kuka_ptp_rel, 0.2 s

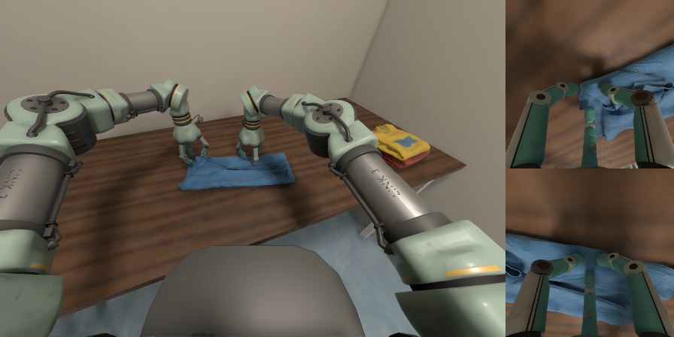R joints 96 -5 -116 39 -91 93 -67, 632 8 818, -1 4 -100, -19 -98 -3, 27, tips 0 -22 147, 18 11 147, -19 11 147. L joints 100 27 -112 62 -100 96 -79, 621 233 838, -4 -3 -100, 16 -99 2, 40, tips 0 28 146, 24 -14 147, -24 -14 147. Torso joints 248. Base. Head 0 45. Camera 108 1 1286, 70 0 -71, 0 -100 0

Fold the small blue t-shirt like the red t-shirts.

R: GRIP(29.0)
L: PTP_REL {A1 -1.37, A2 -0.25, A3 0.11, A4 -0.83, A5 -0.11, A6 -1.12, A7 0.03}
